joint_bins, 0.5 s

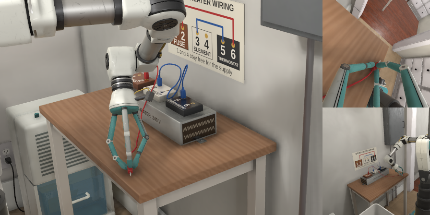R joints 94 22 -128 96 -85 90 71, 360 -196 25, -30 -54 -79, -95 8 30, 8, tips 0 -11 199, 6 3 198, -11 8 199. Torso joints 366. Camera -251 -1286 719, 51 77 -40, 82 -57 -6

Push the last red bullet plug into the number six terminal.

163 168 148 169 115 108 145 0 128 129 127 128 128 128 130 126 127 128
